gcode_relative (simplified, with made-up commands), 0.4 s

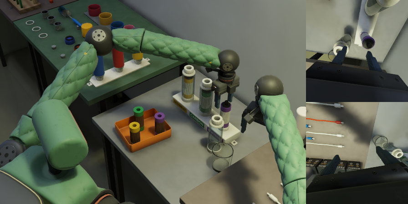R 591 -454 233, 0 0 -100, 0 100 0, 110. L 798 -212 125, 0 0 -100, 94 -35 0, 59. Camera -467 -785 1292, 61 45 -65, 58 -81 -2

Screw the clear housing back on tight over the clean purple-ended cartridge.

T1 G91 G1 X-0.2 Y0.0 Z0.2
T2 G91 G1 X-56.7 Y-7.1 Z-13.9
